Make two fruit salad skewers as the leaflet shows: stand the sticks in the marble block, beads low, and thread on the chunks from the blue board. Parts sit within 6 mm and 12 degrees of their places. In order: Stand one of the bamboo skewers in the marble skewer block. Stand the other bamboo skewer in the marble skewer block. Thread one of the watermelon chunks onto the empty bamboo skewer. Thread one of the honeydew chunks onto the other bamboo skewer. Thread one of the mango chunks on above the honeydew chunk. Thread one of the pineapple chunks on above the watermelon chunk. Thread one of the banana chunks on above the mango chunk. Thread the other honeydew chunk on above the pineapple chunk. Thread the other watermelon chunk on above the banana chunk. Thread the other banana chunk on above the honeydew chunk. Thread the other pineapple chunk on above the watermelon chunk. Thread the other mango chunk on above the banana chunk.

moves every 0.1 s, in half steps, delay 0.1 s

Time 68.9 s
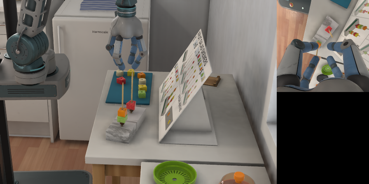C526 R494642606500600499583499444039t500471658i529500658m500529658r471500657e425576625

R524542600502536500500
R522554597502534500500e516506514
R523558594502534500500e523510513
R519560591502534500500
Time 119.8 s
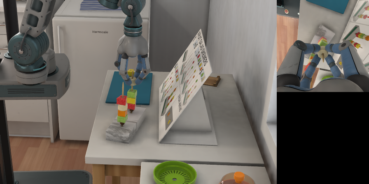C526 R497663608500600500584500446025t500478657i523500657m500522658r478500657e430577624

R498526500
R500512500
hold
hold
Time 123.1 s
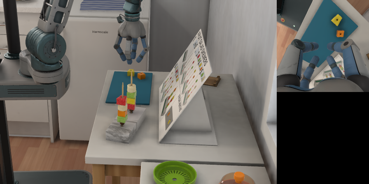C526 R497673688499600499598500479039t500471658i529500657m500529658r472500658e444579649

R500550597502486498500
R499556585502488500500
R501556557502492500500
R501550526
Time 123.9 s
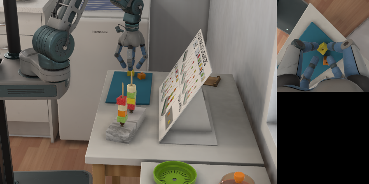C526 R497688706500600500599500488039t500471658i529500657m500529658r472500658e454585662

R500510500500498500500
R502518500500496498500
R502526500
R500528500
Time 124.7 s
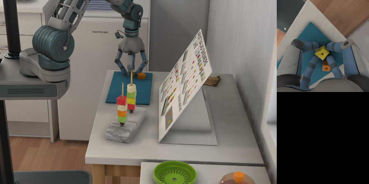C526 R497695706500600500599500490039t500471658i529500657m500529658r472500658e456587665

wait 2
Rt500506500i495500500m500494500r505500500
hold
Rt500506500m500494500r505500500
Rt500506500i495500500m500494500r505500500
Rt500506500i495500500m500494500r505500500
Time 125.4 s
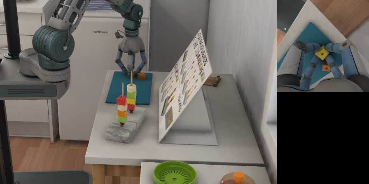C526 R497695706500600500599500490027t500477658i524500657m500523658r476500658e456587665

Rt500501500i499500500m500494500r501500500
Rt500503498i496500498m500496498r504500498
R500502498t500506496i492500496m500491495r509500495
R500486498m500492495
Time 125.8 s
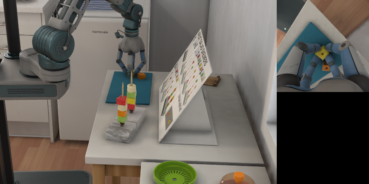C526 R497695706500600500599500490022t500479658i523500658m500521659r477500658e456587665

R500456500
R500434486r508500497
R499428462500502500500
R498432433500504500500
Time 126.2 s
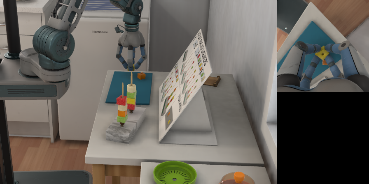C526 R497685704501600500599499490021t500480657i522500657m500520657r478500657e451583658

R497442411500504502500
R496450401498504502500
R497454397498506500500
R497454397498506500500
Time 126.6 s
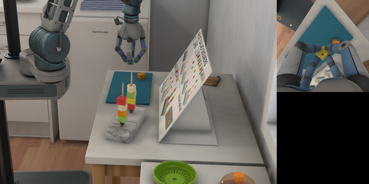C526 R496673685501600500599499487021t500480657i522500657m500520657r478500657e441577645

R497454397500506502500
R497454397500504502500
R497454397498504502500
R497452397498506500500
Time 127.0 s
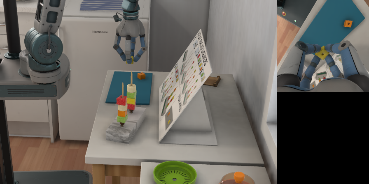C526 R495662663500600501599500483021t500480657i522500657m500520657r478500657e431575635

R497452399498506500500
R497452397498506502500
R499454397
R499456397500504500500
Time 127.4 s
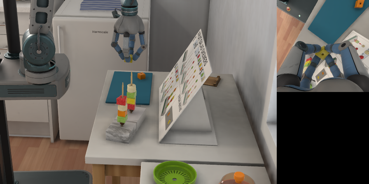C526 R494652641500600500598500479021t500480657i522500657m500520657r478500657e423574631

R497456397500506500500
R497460395498506500500e497508479
R497470393498506500500
R496480391498506500500
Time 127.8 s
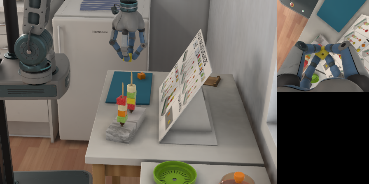C526 R493642615500600500597500475021t500480657i522500657m500520657r478500657e422575626

R500488389498506500500
R500500389498506502500
R496510389500506500500
R498518403
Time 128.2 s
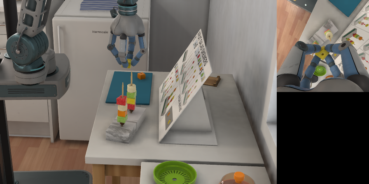C526 R493641594500600500596500471021t500480657i522500657m500520657r478500657e426577619

R498520423498504500500
R500514454
R502506482
hold
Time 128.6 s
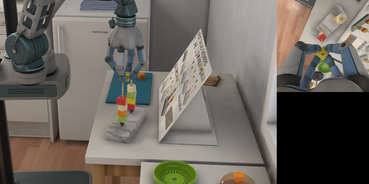C526 R492645580500600500595500469021t500480657i522500657m500520657r478500657e429579615

hold
hold
hold
hold
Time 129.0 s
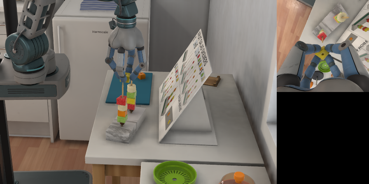C526 R492645580500600500595500469021t500480657i522500657m500520657r478500657e429579615

hold
hold
R494502513
R487504525
R487506523500502500500
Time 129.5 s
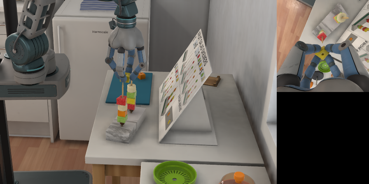C526 R491645582500600500595500469021t500480657i522500657m500520657r478500657e427578617

R492510513
R498518504
R500522502
R500530502
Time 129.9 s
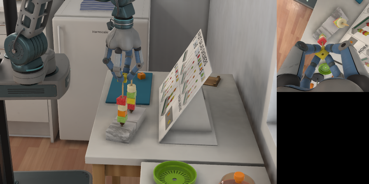C526 R490649584500600500595500468021t500480657i522500657m500520657r478500657e426578618

R500538502t500504499i492499497r508499497
R498546502
R498548504
R498540502
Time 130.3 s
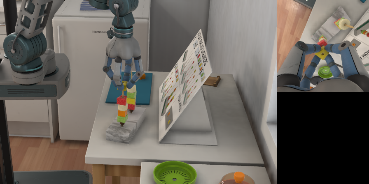C526 R490658585500600500595500468022t500479658i522500657m500520657r478500657e427578617

R500526502
R500512500
hold
hold
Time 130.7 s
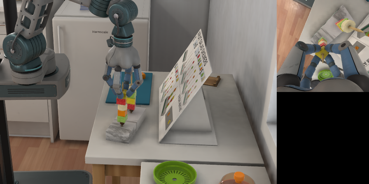C526 R490662585500600500595500469022t500479658i522500657m500520657r478500657e427579617

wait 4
R500502498t500503499i496499498m500496498r504499498
Rt500501500i501500500m500499500r501500500
R500500500t500498500i502500500m500502500r498500500
Rt500495500i504500500m500504500r496500500
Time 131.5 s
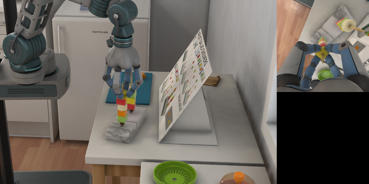C526 R490661584500600500595500468024t500479658i523500657m500521658r477500658e427579617

Rt500491500i507500500m500508500r492500500
Rt500493500i507500500
Ri503500500r497500500
Rt500500499m500502500
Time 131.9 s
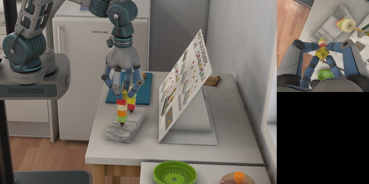C526 R490662585500600500595500469038t500471658i529500657m500528658r470500658e427579617

R500484500
R500456500
R501428506500498500500
R504412519500496500500e489496511
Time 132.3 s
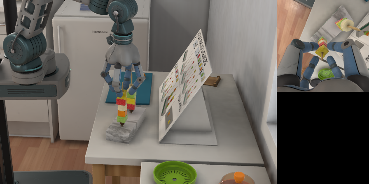C526 R490653585500600500595500469039t500471657i529500657m500529658r471500658e426578618

R506426545500490500500
R510464580500482500500
R517492605500478502500
R520500611500476502500
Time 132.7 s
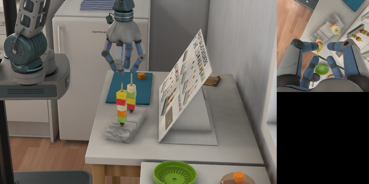C526 R491643597501600499598499478039t500471657i529500657m500529658r471500658e423576623

R519508609502476500500
R517520607502476500500
R517530605502476500500
R517536603502478500500
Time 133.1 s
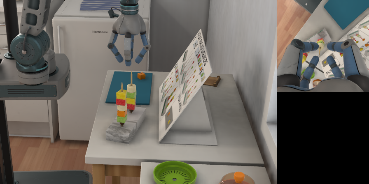C526 R496647623500600499600500498039t500471657i529500657m500529658r471500658e424575628

R515540603502478500500
R516542601500478500500
R516544601500478500500
R516546601502478500500
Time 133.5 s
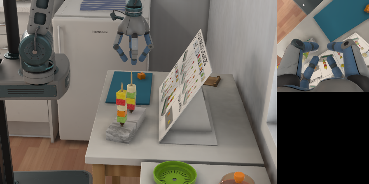C526 R499655643500600499599500512039t500471657i529500657m500529658r471500658e430575633

R516546599502478500500
R516546599502478500500
R516546599502478498500e545520540
R516546599500478498500
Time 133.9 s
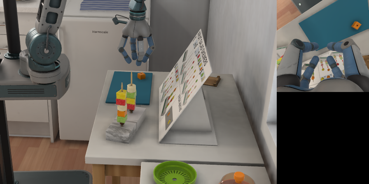C526 R503665664499600500596501528039t500471657i529500657m500529658r471500658e440578640

R514546598500478498500
R518546601502478500500
R516550595502480500500
R513556586502482498500
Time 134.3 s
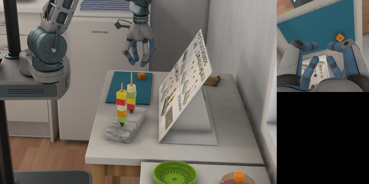C526 R506675686499600499590501544039t500471657i529500657m500529658r471500658e452582652

R510558568502486498500
R507556539500492498500
R504540515500496498500
R500520502
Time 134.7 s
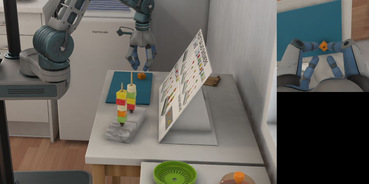C526 R508688698500600499586500551039t500471657i529500657m500529658r471500658e459587660

R500504500
hold
hold
R500508500
R500516500502500502500
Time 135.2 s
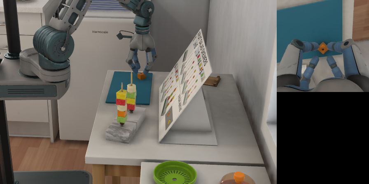C526 R508689698501600500586500552039t500471657i529500657m500529658r471500658e459587660

R500524500
R502528500e507516505
R500522500
R500510500
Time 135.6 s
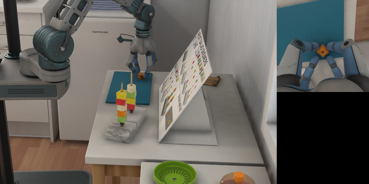C526 R508694698499600500586500552039t500471657i529500657m500529658r471500658e461590661

R500504500
hold
hold
hold
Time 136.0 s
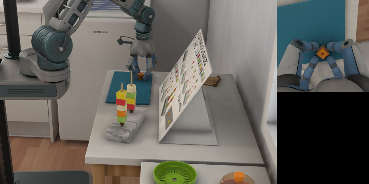C526 R508695698500600500586500552039t500471657i529500657m500529658r471500658e461590661

Rt500504501i496500501m500494500r506500500
hold
Rt500505500i495500500m500494500
Rt500506500i494500500m500494500r506500500
Rt500506500i494500500m500494500r506500500
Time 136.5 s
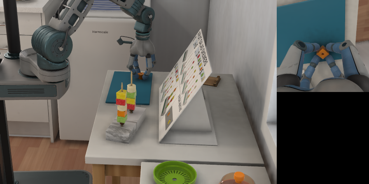C526 R508695698500600500586500552027t500477658i524500658m500523658r477500658e461590661

Rt500505500i494500500m500494500r506500500
Rt500501500i494500500m500499500r506500500
Rt500504498i495500497m500495497r505500497
Rt500507497i491500495m500490495r509500495
Ri492500495r508500495
R500486500t500506497m500491496
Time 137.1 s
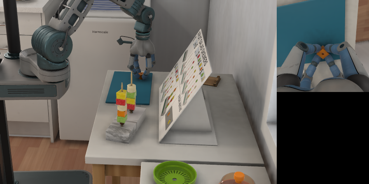C526 R508695698500600500586500552020t500480658i520500658m500520658r481500658e461590661

R500458500
R500436488500502500500
R498428468500508500500
R495432443500516500500
